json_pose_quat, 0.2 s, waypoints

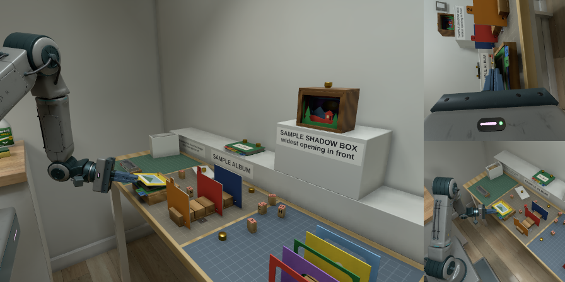R 493 201 69, 87 -43 -22, -26 -2 -97, 1. Base. Camera 317 -604 408, 49 83 -26, 86 -52 -2
{"arm": {"position": [0.493, 0.201, 0.069], "rotation": [0.292, -0.458, 0.634, -0.550], "gripper": 0.001}, "base": [0.000, 0.000, 0.000]}

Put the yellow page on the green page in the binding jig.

{"arm": {"position": [0.493, 0.201, 0.070], "rotation": [0.294, -0.457, 0.634, -0.551], "gripper": 0.000}}
